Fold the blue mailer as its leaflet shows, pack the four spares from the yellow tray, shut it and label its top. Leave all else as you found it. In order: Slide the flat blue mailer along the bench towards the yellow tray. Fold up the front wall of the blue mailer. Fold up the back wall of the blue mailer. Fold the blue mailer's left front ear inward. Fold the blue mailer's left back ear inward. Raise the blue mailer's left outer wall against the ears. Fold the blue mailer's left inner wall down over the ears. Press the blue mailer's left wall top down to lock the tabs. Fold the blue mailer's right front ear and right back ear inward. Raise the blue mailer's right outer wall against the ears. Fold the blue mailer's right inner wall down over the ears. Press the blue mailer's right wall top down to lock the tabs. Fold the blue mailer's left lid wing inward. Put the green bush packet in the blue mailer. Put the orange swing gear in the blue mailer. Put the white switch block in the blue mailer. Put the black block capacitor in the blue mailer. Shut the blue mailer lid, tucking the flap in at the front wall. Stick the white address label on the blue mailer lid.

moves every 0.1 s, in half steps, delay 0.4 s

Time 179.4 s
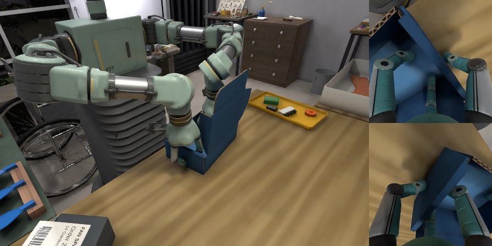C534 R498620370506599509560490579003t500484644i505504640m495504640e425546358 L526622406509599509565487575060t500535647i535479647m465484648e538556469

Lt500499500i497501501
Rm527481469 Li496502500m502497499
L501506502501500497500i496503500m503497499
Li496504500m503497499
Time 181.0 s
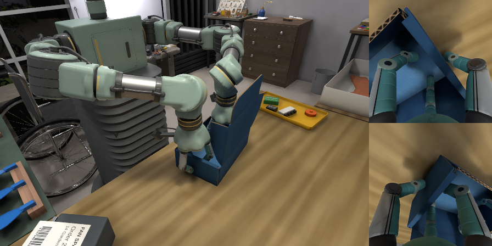C534 R499615367504600506555492583010t500481644i507506641m492506641e428543360 L530622400509599509563487576055t500536647i530484646m468481646e535556464

R485488481t500499500i503501501m497501501 Li501497502m502502501
R493508488t500497501i507504504m492504503 Lt500498500
R498518497t500496501i509505505m490505504 Li502496502
R500520500498500501500t500496502i508504505m491504505
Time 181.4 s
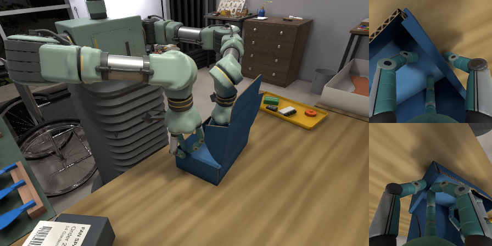C534 R495605367504600506555492583008t500482644i508505640m493505641e423536358 L530622400509599509563487576055t500536647i530484646m468481646e535556464

R499514503i506503503m494503503 Li502495502m502503501
Ri507503504m493503504 Li503495502
Ri508504504m492504504 Li503495502
Ri509504505m490504505
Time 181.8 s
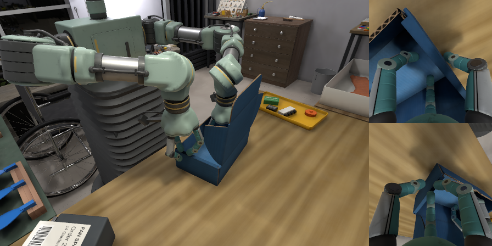C534 R494606365504600506555492583020t500478646i514508643m487509643e422536358 L530622400509599509563487576055t500536647i530484646m468481647e535556464

Ri510505505m489504505 Li504494501m502504500
Ri512505505m488505505
Rt500499500i514506506m486506506 Lt500500499i505493501m501504500
R498498504t500490500i524511505m476511505 L498500508503492501500t500505500i510490502m496501501
